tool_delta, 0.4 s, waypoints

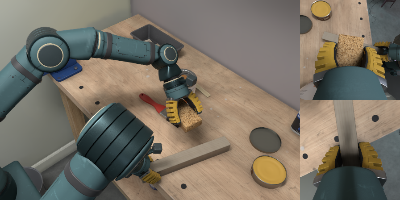R 5 825 474, 51 84 21, 38 0 -92, 38. L 116 691 587, 37 70 -61, -85 0 -52, 58. Camera 855, 0 73 69, 100 0 0

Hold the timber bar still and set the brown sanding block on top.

R500500501500500500491 L502514592488498512487
